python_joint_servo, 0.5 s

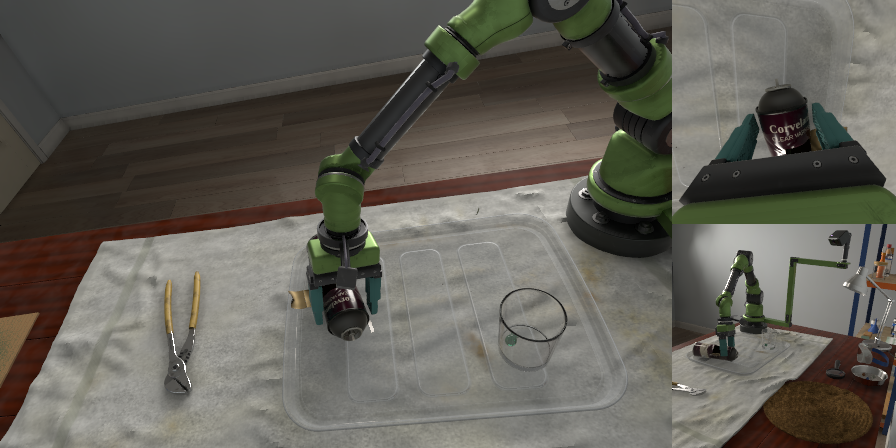R joints -13 37 0 93 3 46 66, 482 153 55, 14 21 -97, 96 22 19, 76. Camera 397 540 615, 12 -71 -69, -98 1 -18
arm.servo_j([-0.232, 0.651, 0.003, 1.627, 0.059, 0.805, 1.160])
arm.gripper.move(0.076)

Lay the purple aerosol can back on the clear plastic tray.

arm.servo_j([-0.209, 0.435, -0.008, 1.718, 0.040, 0.878, 1.117])
arm.gripper.move(0.094)
